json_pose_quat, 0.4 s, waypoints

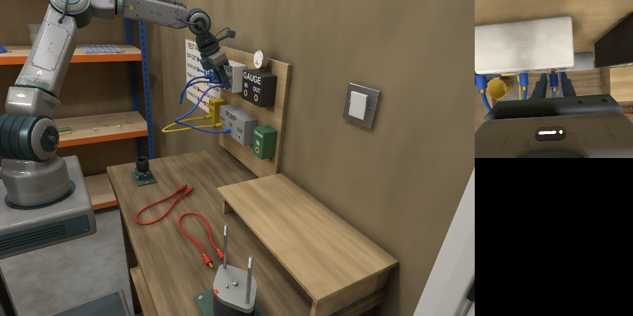R 665 95 334, 44 -1 -90, -3 -100 -1, 27. Camera 128 -888 582, 47 77 -43, 86 -51 5
{"arm": {"position": [0.665, 0.095, 0.334], "rotation": [0.001, 0.974, -0.016, 0.225], "gripper": 0.027}}

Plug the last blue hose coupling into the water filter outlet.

{"arm": {"position": [0.657, 0.095, 0.337], "rotation": [0.001, 0.973, -0.016, 0.231]}}
